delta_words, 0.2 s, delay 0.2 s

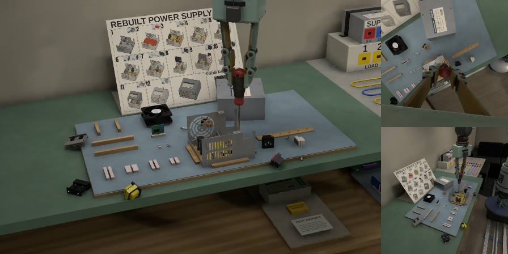R 109 608 1453, 1 100 2, 94 0 -35, 30. Base. Camera 816, -2 46 89, 100 3 0

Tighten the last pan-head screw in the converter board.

R down 2 cw 38 close 9 B500500500
